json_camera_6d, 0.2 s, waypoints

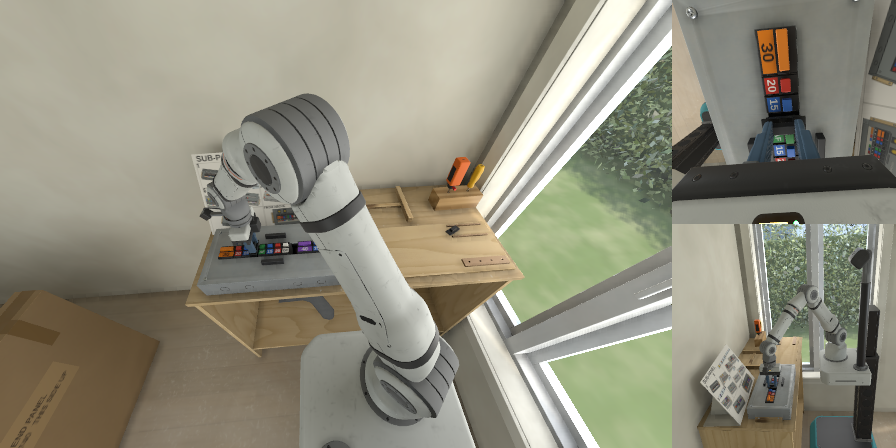R -266 67 719, 1 66 75, -9 -75 65, 27. Base. Head -5 49. Camera 694, 0 -66 -76
{"arm": {"position": [-0.266, 0.067, 0.719], "rotation": [-0.996, 0.071, -0.050, -0.086, -0.751, 0.654], "gripper": 0.027}, "base": [0.000, 0.000, 0.000], "head": [-0.086, 0.856]}

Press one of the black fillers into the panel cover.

{"arm": {"position": [-0.267, 0.074, 0.728], "rotation": [-0.996, 0.071, -0.051, -0.087, -0.752, 0.654], "gripper": 0.015}, "base": [0.000, 0.000, 0.000], "head": [-0.085, 0.856]}
